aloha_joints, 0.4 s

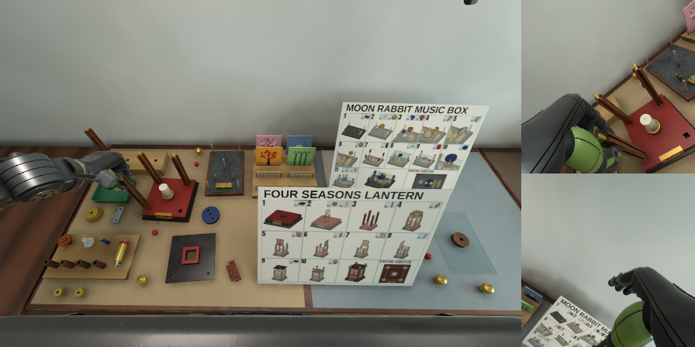R joints 116 48 -74 82 82 -97 32, 530 -289 572, -1 0 -100, 100 0 -1, 96, tips 15 -12 123, 21 106 124, 4 106 125, -13 107 122, -28 104 102. L joints 54 88 -75 126 43 -45 54, 409 352 190, 4 0 -100, -100 5 -4, 4, tips 16 -32 124, 16 -57 125, 7 -45 63, -10 -43 56, -22 -42 50. Torso joints 475. Base. Head 0 55. Camera 95 1 683, 57 0 -82, 0 -100 0
[0.940, 1.535, -1.314, 2.199, 0.752, -0.790, 0.951, 0.04, 0.016, -0.032, 0.124, 0.016, -0.057, 0.125, 0.007, -0.045, 0.063, -0.010, -0.043, 0.056, -0.022, -0.042, 0.050, 2.029, 0.846, -1.288, 1.438, 1.430, -1.697, 0.565, 1.00, 0.015, -0.012, 0.123, 0.021, 0.106, 0.124, 0.004, 0.106, 0.125, -0.013, 0.107, 0.122, -0.028, 0.104, 0.102, 0.475, 0.000, 0.000, 0.000, 0.001, 0.960]

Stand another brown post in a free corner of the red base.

[0.925, 1.526, -1.324, 2.190, 0.720, -0.777, 0.971, 0.00, 0.017, -0.046, 0.120, 0.018, -0.045, 0.121, 0.007, -0.045, 0.063, -0.010, -0.043, 0.055, -0.022, -0.042, 0.050, 2.029, 0.846, -1.288, 1.438, 1.430, -1.697, 0.565, 1.00, 0.015, -0.012, 0.123, 0.021, 0.106, 0.124, 0.004, 0.106, 0.125, -0.013, 0.107, 0.122, -0.028, 0.104, 0.102, 0.475, 0.000, 0.000, 0.000, -0.002, 0.958]
